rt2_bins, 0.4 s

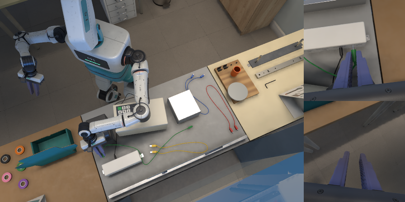R 409 -332 210, 42 -11 -90, 13 -97 18, 24. L 587 223 158, 29 30 -91, 72 -69 0, 10. Base. Camera 594 563 1458, -31 -14 -94, -38 93 -1

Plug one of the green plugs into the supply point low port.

0 128 128 128 128 128 128 207 133 125 127 128 129 126 255 128 128 128
